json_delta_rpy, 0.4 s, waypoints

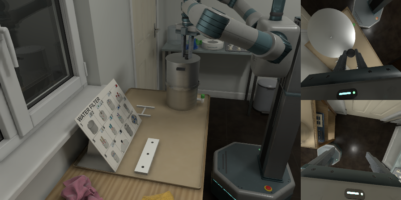R 526 -470 404, 0 0 -100, 0 -100 0, 128. L 503 182 368, 0 1 -100, -89 46 1, 32. Base. Camera 363 1464 790, 24 -84 -48, -97 -25 -3

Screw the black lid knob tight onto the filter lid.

{"right": {"position": {"x": -0.3, "y": -0.5, "z": 0.0}}, "left": {"position": {"x": 29.5, "y": -88.4, "z": 30.4}, "rotation": {"roll": -0.4, "pitch": -0.4, "yaw": 15.7}, "grip": 0.15}, "base": {"forward": 0.0, "left": 0.2, "turn_left": 0.0}}
